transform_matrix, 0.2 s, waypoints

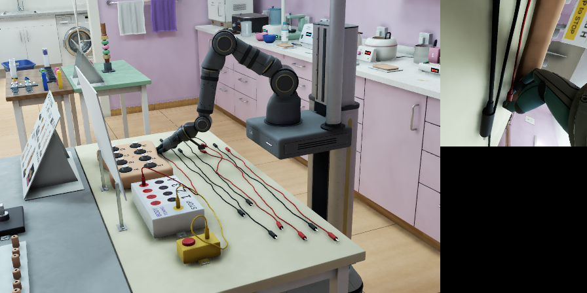R 502 -190 769, 30 -74 -60, 93 38 0, 9, tips 12 24 105, 13 55 105, 6 35 61. Base. Camera 937 1651 1456, -33 -88 -34, -93 36 -4
matrix: -0.225 0.926 0.303 0.502 0.556 0.378 -0.740 -0.190 -0.800 0.002 -0.600 0.769; gripper: 0.009; thumb: 0.012 0.024 0.105; index: 0.013 0.055 0.105; middle: 0.006 0.035 0.061
base: 0.000 0.000 0.000

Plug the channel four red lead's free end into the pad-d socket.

matrix: -0.229 0.927 0.298 0.504 0.559 0.375 -0.740 -0.190 -0.797 -0.003 -0.604 0.768; thumb: 0.013 0.026 0.105; index: 0.013 0.053 0.105; middle: 0.005 0.037 0.064
